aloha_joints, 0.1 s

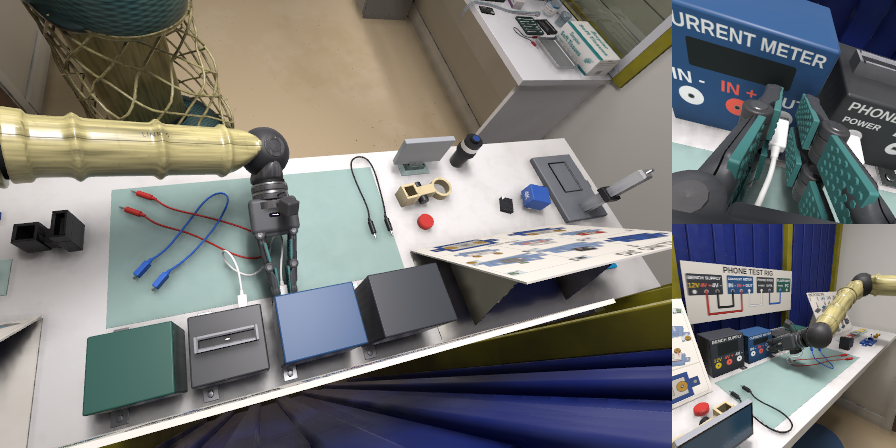R joints 92 40 69 105 -160 -91 -68, 886 -257 868, 77 -52 -38, -56 -83 -1, 15. Torso joints 570. Base. Camera 980 -389 1426, -17 45 -88, 73 65 20
[1.608, 0.705, 1.200, 1.839, -2.784, -1.583, -1.180, 0.13, 0.570, 0.000, 0.000, 0.000]

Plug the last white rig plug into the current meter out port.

[1.618, 0.703, 1.179, 1.823, -2.795, -1.564, -1.169, 0.07, 0.569, 0.000, 0.000, 0.000]
